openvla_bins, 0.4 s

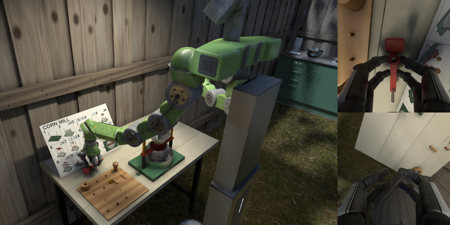R 133 -102 1619, -5 81 58, -99 -12 7, 19, tips 18 -18 146, 18 18 146, -18 18 146, -18 -18 146. L -431 300 1332, -7 88 46, -88 -28 39, 21, tips 19 19 146, 18 -19 146, -18 -13 146, -18 13 146. Base. Camera 932, 7 -89 -46

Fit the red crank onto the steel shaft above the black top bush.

128 128 128 128 128 128 40 128 128 128 128 128 128 128 128 128 128 128 128 129 119 123 127 128 128 13 128 122 124 128 135 122 128 135 122 128 121 122 128 128 128
